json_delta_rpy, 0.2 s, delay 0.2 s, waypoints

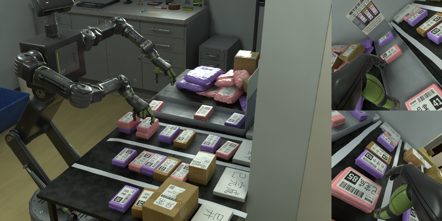R 472 84 103, 5 -1 -100, 100 2 5, 84, tips 15 -3 124, 24 97 125, 6 97 125, -10 40 66, -21 39 60. L 428 410 181, 8 1 -100, -100 -2 -8, 85, tips 15 3 124, 24 -96 126, 7 -97 125, -10 -40 66, -22 -39 60. Base. Camera 1416 -1481 1073, -41 79 -45, 89 45 -2

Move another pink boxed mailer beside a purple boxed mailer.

{"right": {"position": {"x": -5.8, "y": 55.4, "z": -14.0}, "rotation": {"roll": 0.7, "pitch": -0.8, "yaw": 0.5}, "grip": 0.89, "thumb": {"thumb_x": 0.0, "thumb_y": 0.2, "thumb_z": 0.0}, "index": {"index_x": -0.1, "index_y": -0.2, "index_z": 0.0}, "middle": {"middle_x": 0.0, "middle_y": -0.2, "middle_z": 0.0}, "ring": {"ring_x": 0.0, "ring_y": -0.1, "ring_z": 0.1}, "little": {"little_x": 0.2, "little_y": 0.0, "little_z": 0.1}}, "left": {"position": {"x": -0.6, "y": -0.6, "z": -0.5}, "rotation": {"roll": -0.5, "pitch": -0.2, "yaw": 0.2}, "thumb": {"thumb_x": 0.0, "thumb_y": 0.5, "thumb_z": -0.1}, "index": {"index_x": 0.0, "index_y": -0.4, "index_z": -0.1}, "middle": {"middle_x": 0.0, "middle_y": -0.9, "middle_z": 0.0}, "ring": {"ring_x": -0.1, "ring_y": 0.0, "ring_z": -0.1}, "little": {"little_x": 0.3, "little_y": 0.0, "little_z": 0.1}}, "base": {"forward": 0.5, "left": -0.1, "turn_left": 0.0}}
